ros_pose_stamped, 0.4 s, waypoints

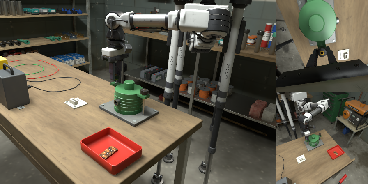R 610 -290 137, -1 0 -100, 95 -31 -1, 29. Base. Camera 1417 101 455, -86 -31 -40, -36 93 5
pose: {position: {x: 0.6098, y: -0.2902, z: 0.1372}, orientation: {x: -0.808, y: -0.589, z: 0.003, w: 0.004}}
gripper: {position: 0.0287}
base: {forward: 0.0000, left: 0.0000, turn_left: 0.000}

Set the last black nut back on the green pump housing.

pose: {position: {x: 0.6098, y: -0.2905, z: 0.1332}, orientation: {x: -0.808, y: -0.590, z: -0.002, w: 0.005}}
gripper: {position: 0.0188}
base: {forward: 0.0003, left: 0.0008, turn_left: 0.000}
